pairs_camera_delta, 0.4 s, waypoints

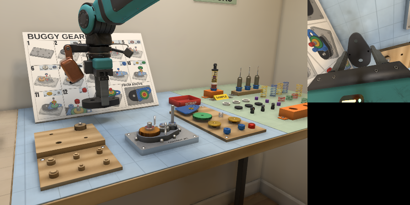R -155 -13 720, 0 97 26, 40 24 -88, 69. Camera 1044, 0 -97 -26

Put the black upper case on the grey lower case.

position x=+123 y=-18 z=-118 rotation rx=-0.2 ry=-2.9 rz=-0.8 grip=-14
